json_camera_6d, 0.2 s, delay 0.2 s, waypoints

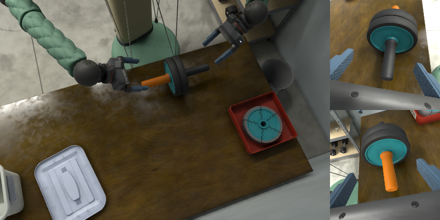R -95 -136 934, 78 -7 63, 32 90 -30, 110. L 188 -234 981, -71 60 38, -31 -74 60, 110. Base. Camera 1039, 2 -31 -95
{"right": {"position": [-0.095, -0.136, 0.934], "rotation": [0.541, -0.432, -0.721, 0.322, 0.899, -0.297], "gripper": 0.110}, "left": {"position": [0.188, -0.234, 0.981], "rotation": [-0.638, -0.304, -0.707, -0.305, -0.743, 0.596], "gripper": 0.110}, "base": [0.000, 0.000, 0.000]}

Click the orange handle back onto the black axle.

{"done": true}
